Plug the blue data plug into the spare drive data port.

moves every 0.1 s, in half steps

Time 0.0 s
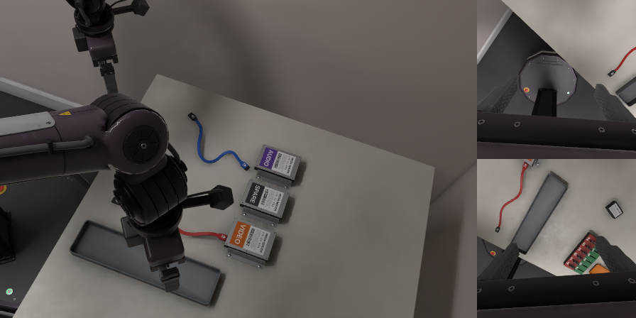C559 R486672309500600500532500405110e416580288 L448690412500600500532500405110e408570456

R497498502 L497498502
hold
R500500500501500497500
R504504500502500496500
R510510501503498493500
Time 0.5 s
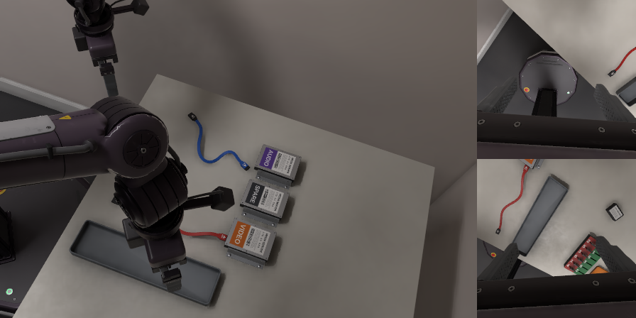C559 R487673309502600501532501405110e416581288 L448690412500600500532500405110e408570456

R516514499504498491500e505524485
R521518499505500490500e506534480 L498500501
R525522499507500489500e505538478
R529528501508498486500e505544478
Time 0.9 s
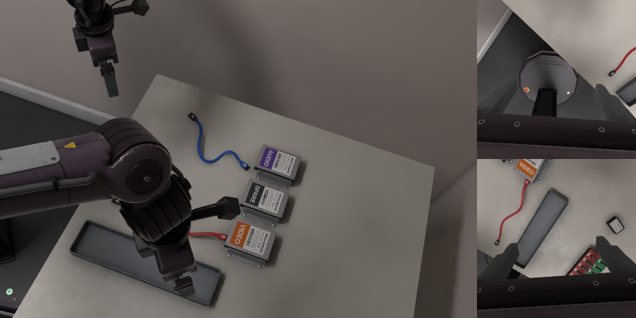C559 R493678309510599506533502406110e416588283 L449690412500600500532500405110e408570456

R535532504507498481500e504550476
R539534506509500480500e506558475
R541538510509502480500e507564477
R546542514508502479500e508574479
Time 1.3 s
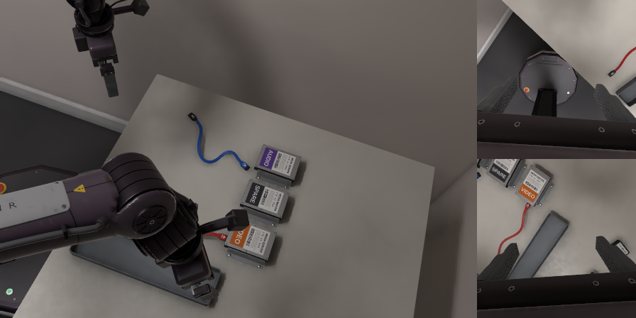C559 R501685310522597512533504406110e417600278 L448690412500600500532500405110e408570456

R547546518510502478500e507582481
R548546524510504478500e508584486
R549548531507506477500e512588493
R550550539507508477500e513598499
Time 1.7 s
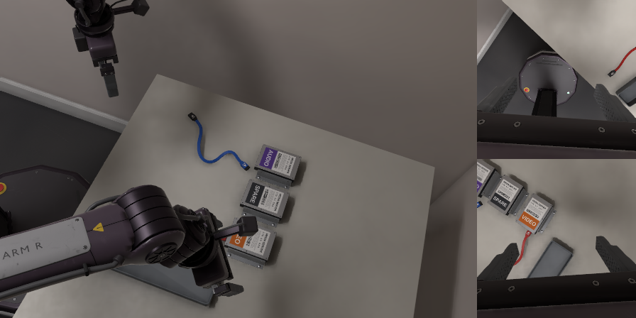C559 R514698316540590517531505405110e419618275 L448690412500600500532500405110e408570456

R548552548508508479500e517602508
R545552554507510481500
R546548566507510481500
R541548574506510482500
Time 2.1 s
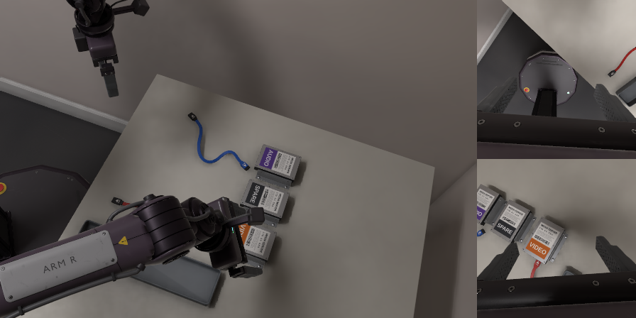C559 R525710329553582519524506403110e422640278 L449690412500600500532500405110e408570456

R537542583505512485500
R532538590504514488500
R528532595504514491500e527588566
R525524597502514492500e526584573
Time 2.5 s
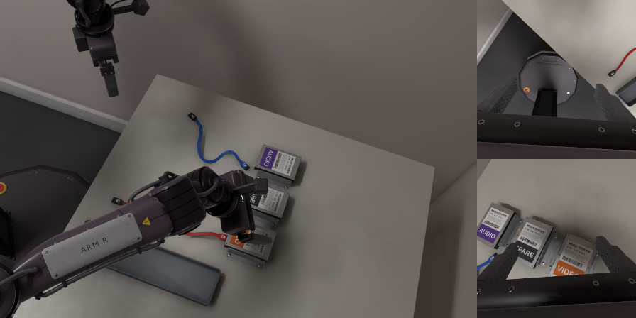C559 R533718349561578515515508401110e428659290 L449690412500600500532500405110e408570456

R521516595500518493500e525572579
R515508589500522496500e526562583
R513500581499526498500e525554586
R509494572498528501500e521546588
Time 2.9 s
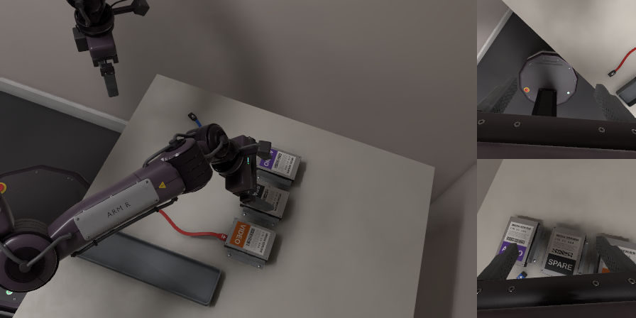C559 R537720367565576504497507400110e433673307 L448690412500600500532500405110e408570456

R504490563500532504500e520536589
R498488553501536506500e519528587
R492488545502538511500e517520584
R486492539504538514500e516514582
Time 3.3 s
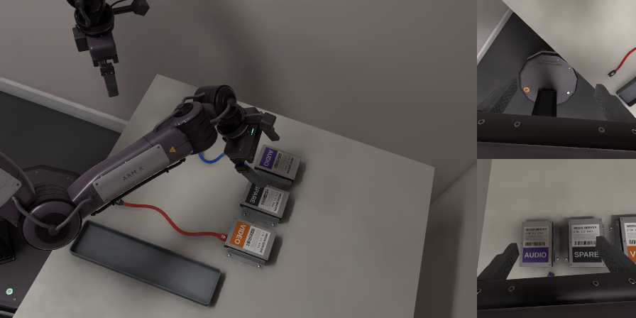C559 R537718379557581488469507405110e436680326 L448690412500600500532500405110e408570456

R480494536505538516500e514508576
R475496532506538517500e511502571
R471498532509536518500
R466500533509532518500
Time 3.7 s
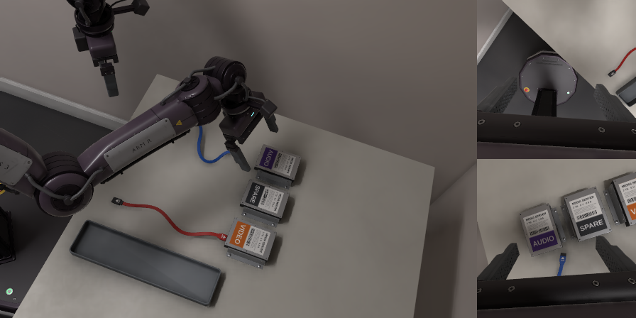C559 R532718386540589479443506418110e438682342 L448690412500600500532500405110e408570455

R465502531507528519500
R467500527506524517500
R470502523505520516500
R475500520503514512500
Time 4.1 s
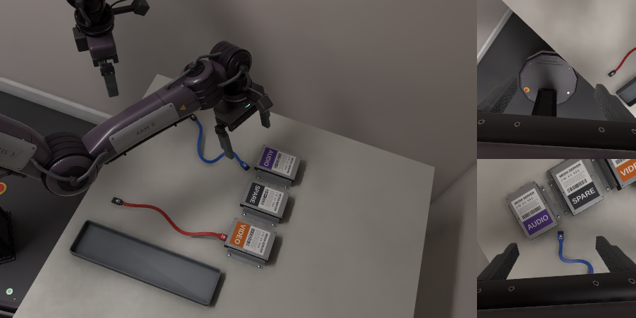C559 R525719392525594477429501429110e439681351 L448690412500600500532500405110e408570455

R482498516503510508500
R488498507
R495498503501502502500
hold
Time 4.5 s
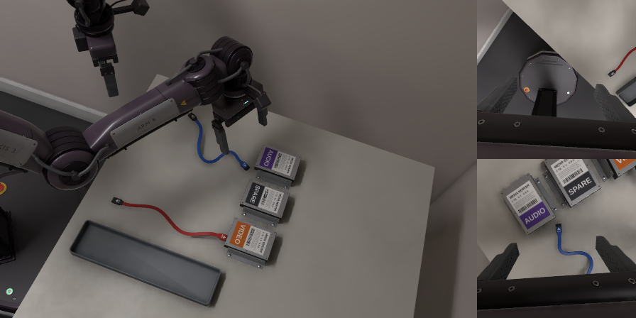C559 R524719393521595478427500432110e439681354 L448690412500600500532500405110e408570455

R497498499
hold
R497500499500500500460
R500510496499500498460
R500520493499500498460
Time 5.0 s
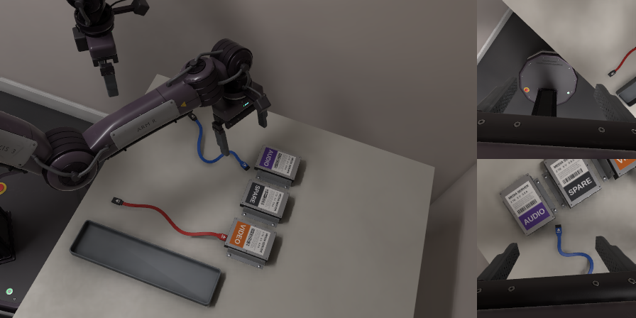C559 R524721393521595477427500432101e439681353 L448690412500600500532500405110e408570455

R501528490500498500460
R503532489500498500460
R502532492500500500460
R500530496500500500468
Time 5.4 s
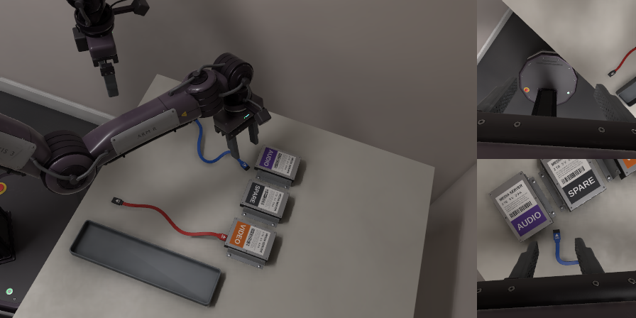C559 R525728390521595477427500431044e438682352 L449690412500600500532500405110e408570455

R499524498
R499520498
R497516499
R497514499
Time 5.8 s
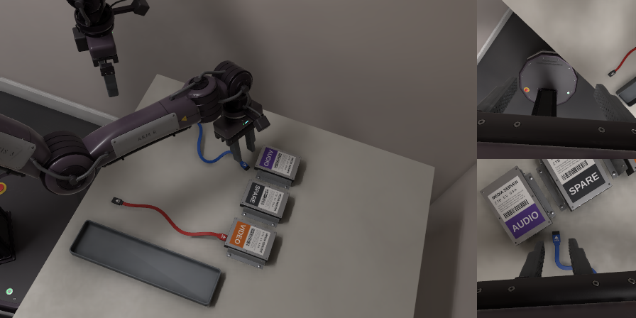C559 R525733390521595477427500431033e438682352 L448690412500600500532500405110e408570455

hold
hold
hold
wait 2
R494496501
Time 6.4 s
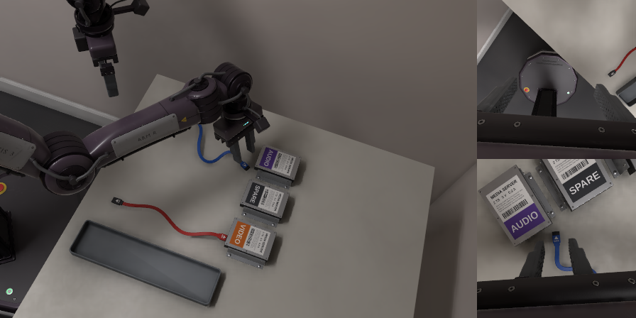C559 R525734390521595478427500431033e438682352 L448690412500600500532500405110e408570455

hold
hold
hold
R498524501
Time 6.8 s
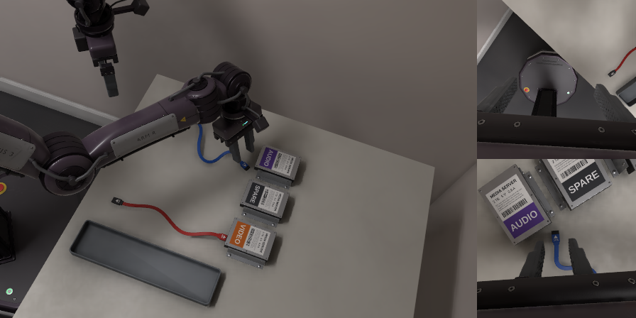C559 R525734390521595478427500431033e437682352 L448690412500600500532500405110e408570455

R500546500500498500500
R498544501
R498532501
R498520501
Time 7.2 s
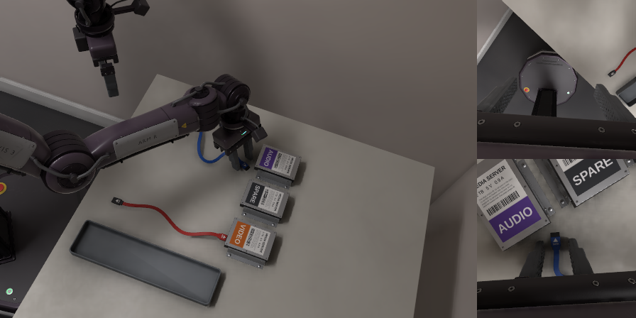C559 R525744390521595478428499431033e437682353 L449690412500600500532500405110e408570455

R498508501
hold
hold
R497498499499500498466
hold
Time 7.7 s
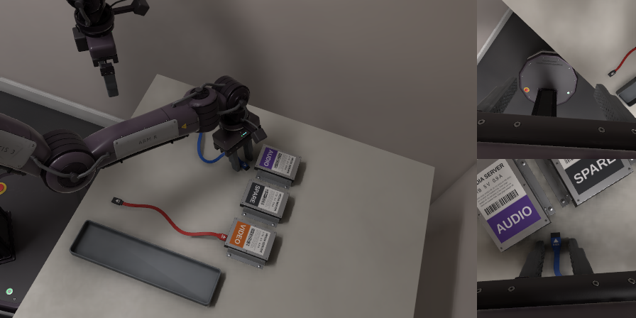C559 R525744390522595477428500431033e437682353 L448690412500600500532500405110e408570455

R496498500500500500500
R497498502
hold
hold
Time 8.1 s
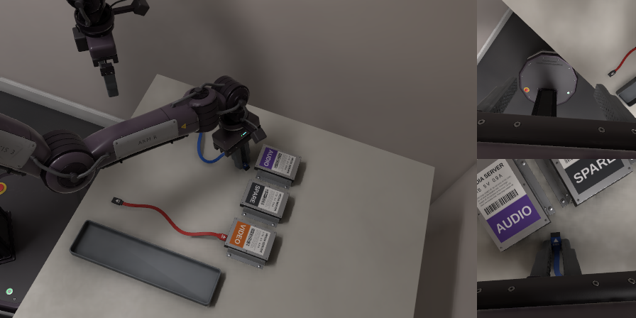C559 R525744390522595478428500431013e437682353 L448690412500600500532500405110e408570455

R497498499
hold
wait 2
R484488501500494500500
R470478497499486498500
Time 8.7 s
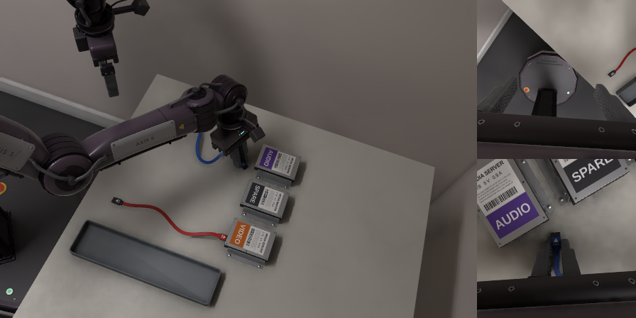C559 R524743390522595478429500429013e436683352 L449690412500600500532500405110e408570455

R460476480499478498500
R454478460499472498500
R458486444499470498500
R466494434499468498500
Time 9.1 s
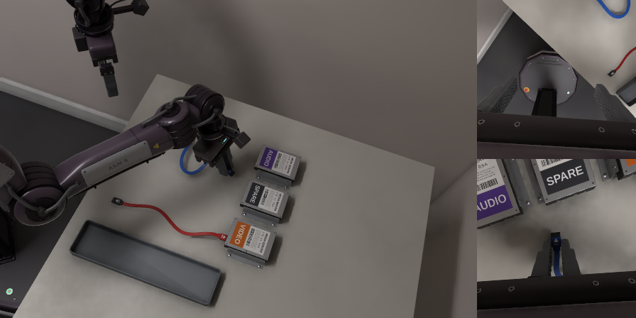C559 R515739382528594483445501417013e425690340 L448690412500600500532500405110e408570455

R481498434499470498500
R492502441497474499500
R506502456497480499500
R514500470499484498500
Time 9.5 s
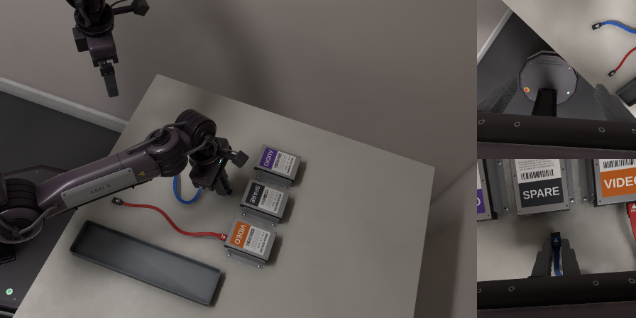C559 R514740369532594488464500407013e417693333 L448690412500600500532500405110e408570455

R511500484500492500500
R506500494
hold
hold
hold
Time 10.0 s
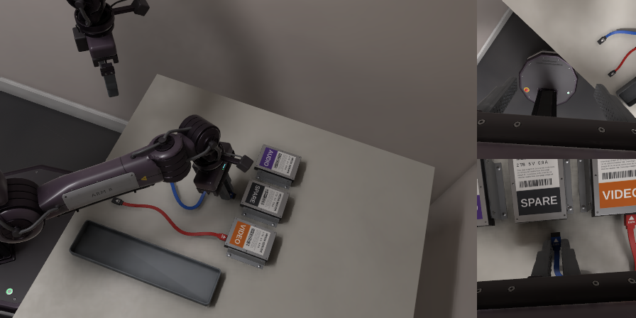C559 R515740367532594489466500406013e417693333 L448690412500600500532500405110e408570455

R506496499499498498500e504500507
R516496495e510498508
R514498496e515496505
R510498496
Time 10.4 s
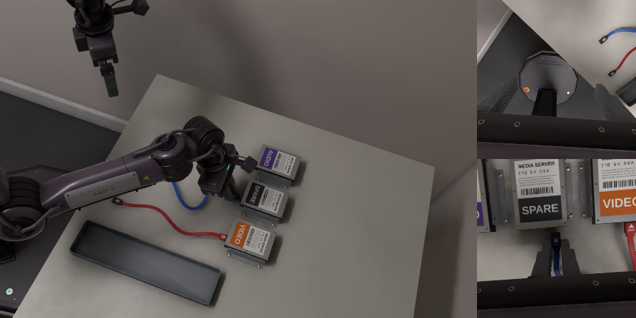C559 R518740366533594489467500406013e419693334 L448690412500600500532500405110e408570455

R508498497
R508496497
R509496495
R511496495499500498500
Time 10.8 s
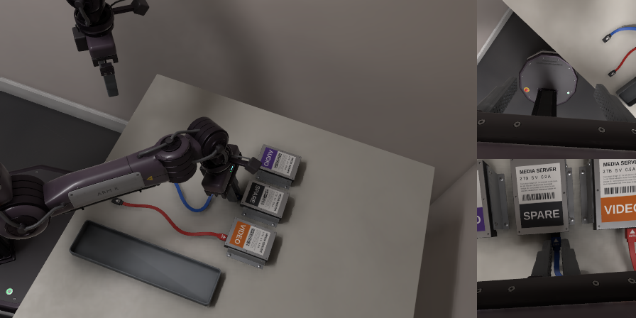C559 R520740366532594489468500405013e420692335 L448690412500600500532500405110e408570455

R513496494500500496500
R516496495
R517494494
L500500500
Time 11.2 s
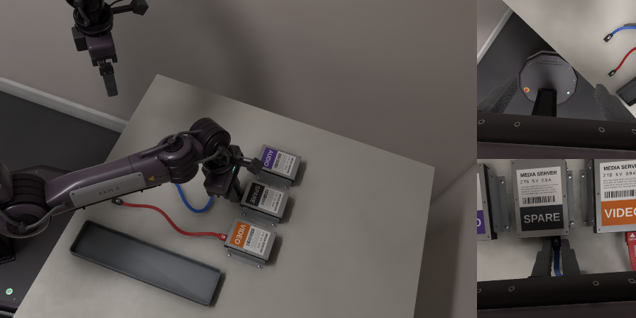C559 R521740366532594489468500405013e421692335 L448690412500600500532500405110e408570455

R513494494
hold
R507496496
R502496499
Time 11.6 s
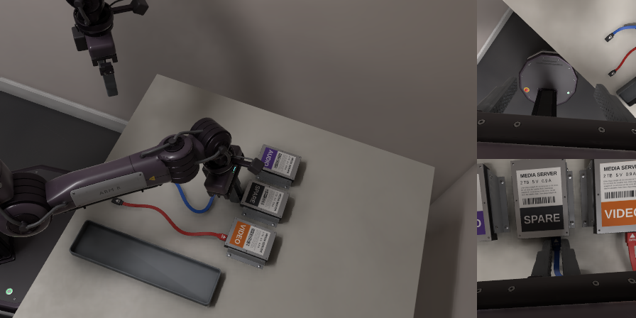C559 R521740366532594489468500405013e421692335 L448690412500600500532500405110e408570455

R496496500499500498500
R494496501500500500500
R492496503
hold
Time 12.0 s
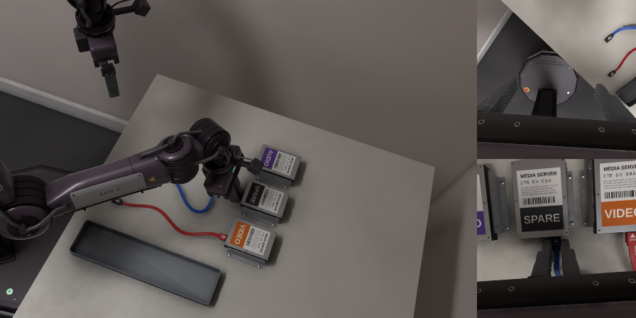C559 R521740366533594489468500405013e420692335 L449690412500600500532500405110e408570455

L496498500
hold
R494496501
R496496500
R497496499500500500524
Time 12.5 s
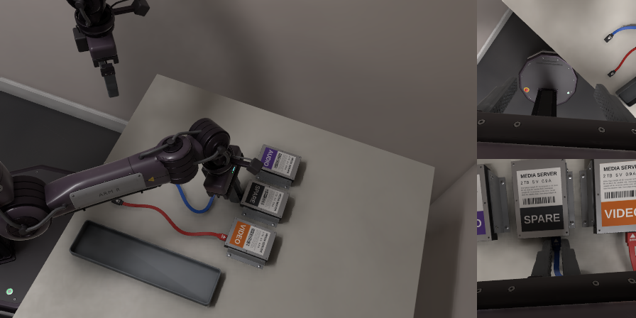C559 R521740366533594489468500405013e420692334 L449690412500600500532500405110e408570455

L497498502
hold
hold
R496496500
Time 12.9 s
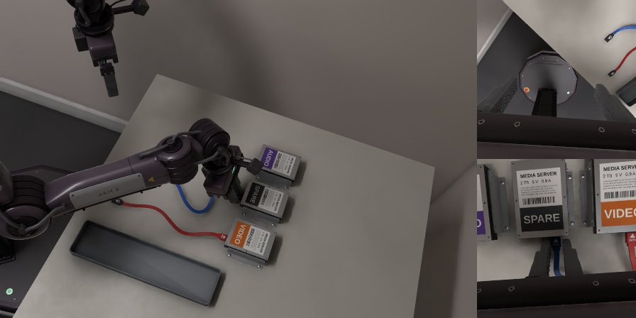C559 R521740365533594489468500405024e420692335 L448690412500600500532500405110e408570456

hold
R497494502
R495478503
R487458506
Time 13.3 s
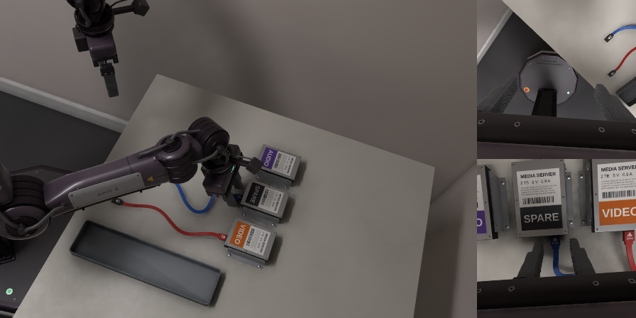C559 R520738366533594489468500405037e420692335 L449690412500600500532500405110e408570455

R475436509
R465420512
R461420513
R463430513
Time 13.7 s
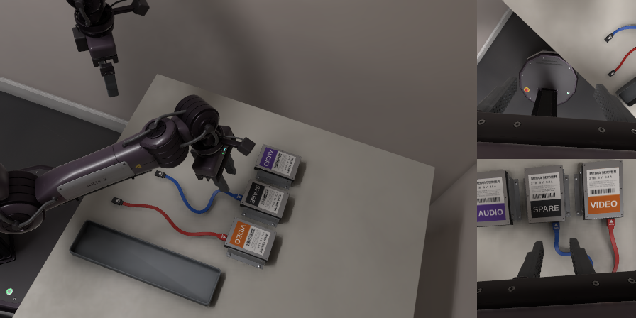C559 R514722368533594489468501405037e416694338 L448690412500600500532500405110e408570456

R477458509
hold
hold
R497498499
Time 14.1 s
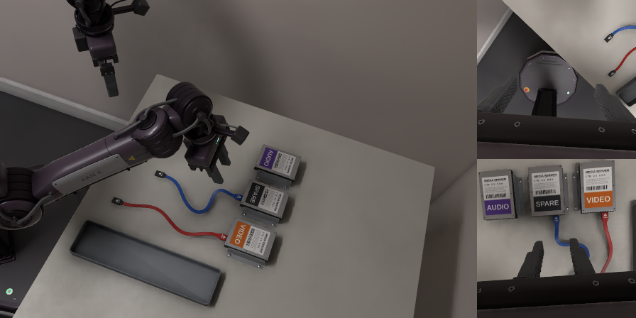C559 R511717369533594489468500405037e415694340 L449690412500600500532500405110e408570455

hold
hold
hold
hold
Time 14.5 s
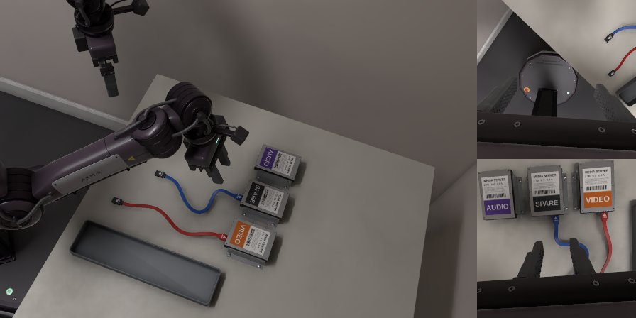C559 R511717369533594489468500405037e415694340 L448690412500600500532500405110e408570455

hold
hold
hold
hold
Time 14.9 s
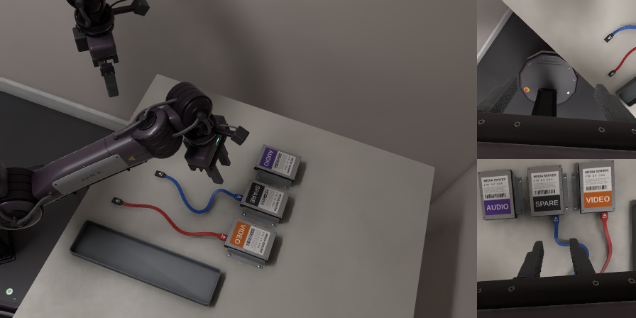C559 R511717369533594489468500405037e415694340 L449690412500600500532500405110e408570455

hold
hold
hold
hold
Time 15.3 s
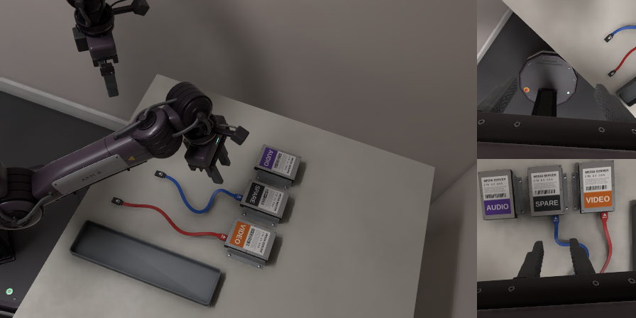C559 R511717369533594489468500405037e415694340 L448690412500600500532500405110e408570455

done
